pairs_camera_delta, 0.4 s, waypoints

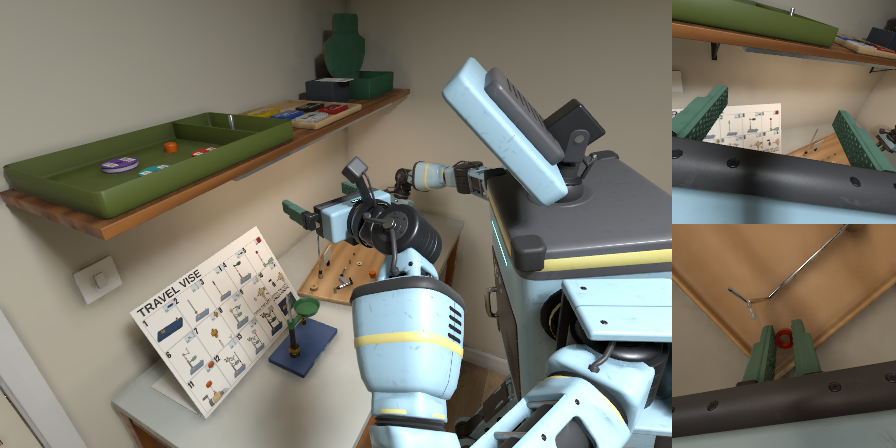R 243 3 1537, -22 94 26, -67 -34 66, 18. L -28 -45 620, -57 -31 76, 82 -31 49, 110. Base. Camera 782, -4 -88 -48

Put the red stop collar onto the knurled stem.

R: position x=-114 y=-34 z=-90 rotation rx=-4.8 ry=+0.1 rz=+4.4 grip=-17 | L: position x=+0 y=+0 z=+0 | base forward=+0 left=+0 turn_left=+0.0
